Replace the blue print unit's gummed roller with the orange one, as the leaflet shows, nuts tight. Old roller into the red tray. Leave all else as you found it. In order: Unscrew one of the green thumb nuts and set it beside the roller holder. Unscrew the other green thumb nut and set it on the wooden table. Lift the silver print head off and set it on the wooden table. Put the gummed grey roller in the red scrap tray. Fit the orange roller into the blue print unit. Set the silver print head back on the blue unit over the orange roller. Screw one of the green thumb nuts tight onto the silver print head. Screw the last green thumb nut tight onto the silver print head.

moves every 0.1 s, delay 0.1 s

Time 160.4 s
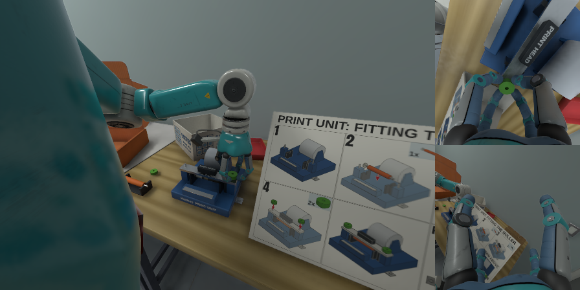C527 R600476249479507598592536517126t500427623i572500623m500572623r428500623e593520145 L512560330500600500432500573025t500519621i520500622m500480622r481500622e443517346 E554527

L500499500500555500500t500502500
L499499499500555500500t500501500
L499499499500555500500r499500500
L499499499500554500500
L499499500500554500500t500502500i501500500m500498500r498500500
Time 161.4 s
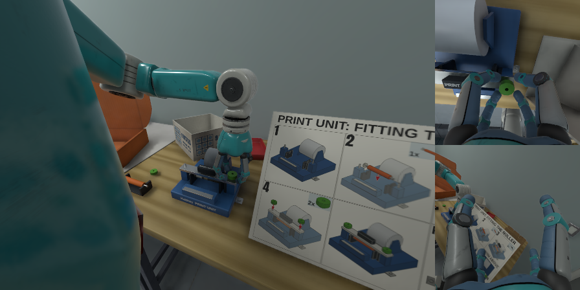C527 R600476249479507598592536517126t500427623i572500623m500572623r428500623e593520145 L512560330500600500596500529035t500524623i524500622m500476623r476500623e445500355 E554527

L500499500500542500500t500496501i497500501m500504501r504500501
L500498500500521500500t500496500i496500500m500505500r505500500
Lt500496500i495500500m500505500
Lt500496498i494500498m500507497r507500497
Lt500489495i484500492m500518491r518500491
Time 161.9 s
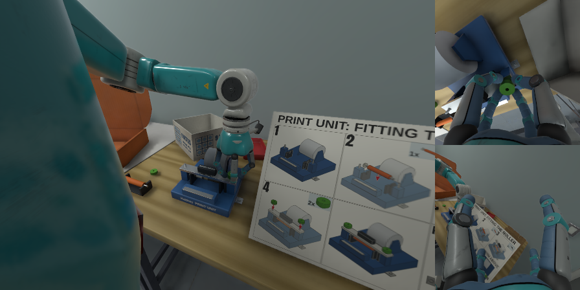C527 R600476249479507598592536517126t500427623i572500623m500572623r428500623e593520145 L513560330500600500600500491024t500517623i518500623m500480624r481500624e445498355 E554527

L500499500500488500500t500489494i484500491m500519490r519500490
L500498500500466500500t500492495i487500493m500516491r517500491
L499498500500451500500t500492496m500518491r518500491
L500498499500447499500t500491496i486500493m500519490r519500490
L500498499500446499500t500488494i482500490m500523487r523500487
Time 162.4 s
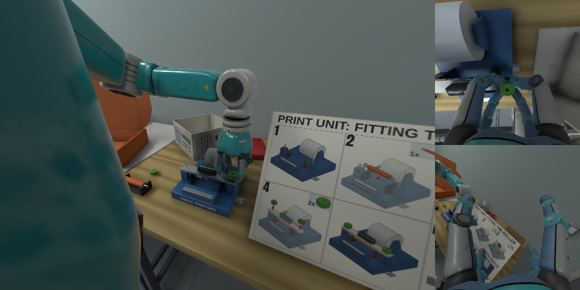C527 R600476249479507598592536517126t500427623i572500623m500572623r428500623e593520145 L512560330500600500587500550020t500515622i516500621m500481623r482500623e444502354 E554527

L500498499500445500500
L500498499500446500500t500487492i480500488m500525485r524500485
L501498499500445500500t500486491i478500486m500527483r526500483
L501498499500446499500
L501498499500446499500
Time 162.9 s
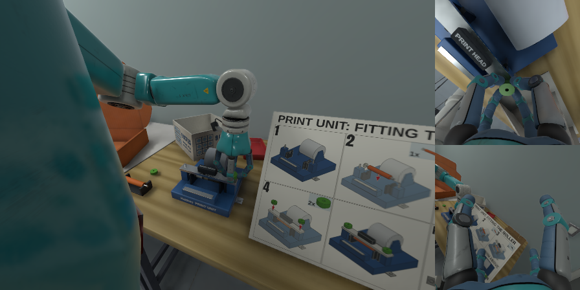C527 R600476249479507598592536517126t500427623i572500623m500572623r428500623e594520145 L512560330499600500513500599020t500515621i516500621m500481623r483500622e443508351 E554527

L502498499500446499500t500485491i476500484m500529481r527500482
L502498499500446500500t500484490i475499483m500530479r529499480
L502497500500445500500t500491496i486500493m500517492r516500492
L502498500500445499500t500500499i499500500m500500501r500500501
L502498500500469499500t500501500i501500500m500498500r499500500
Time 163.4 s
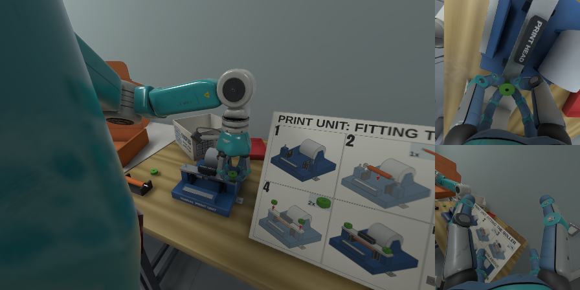C527 R600476249479507598592536517126t500427623i572500623m500572623r428500623e594520145 L512560330500600500418500557022t500516622i517500622m500481623r483500623e443519345 E554527

L502498500500512500500t500502500i502500500m500497500r497500500
L502498501501544500500t500503499i503500499m500497499r497500499
L501499500501554500500t500505500i505500500m500496500r495500500
L500499500500555500500t500506501i505500500m500496500r495500500
L499499500500554500500i505500501
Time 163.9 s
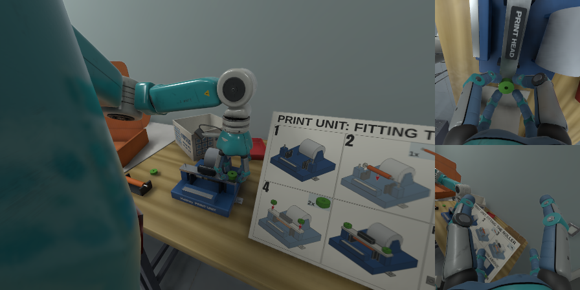C527 R600476249479507598592536517126t500427623i572500623m500572623r428500623e593520145 L513560330500600500467500594032t500522622i523500622m500476623r477500623e443513349 E554527

L499499500500555500500t500503501i503500501r497500500
L500498499500554500500
L500498499500554500500
L500499499500555500500
L499499500500555500500
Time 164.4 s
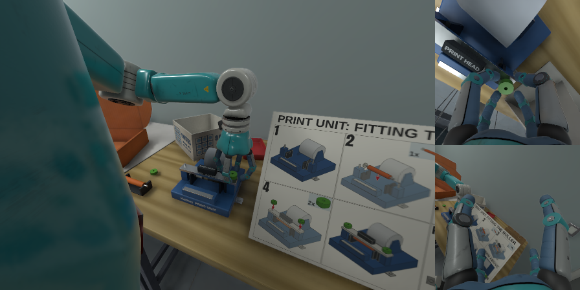C527 R600476249479507598592536517126t500427623i572500623m500572623r428500623e593520145 L513560330500600500562500578037t500525623i526500623m500475623r474500623e444504353 E554527

L499499500501554500500
L499498499501554500500t500496500i495500500m500504500r507500500
L500499499500554500500r509500500
L500499500500542500500t500496500i495500500m500504500r504500500
L500498500500520500500t500496500i495500500m500504500r504500500
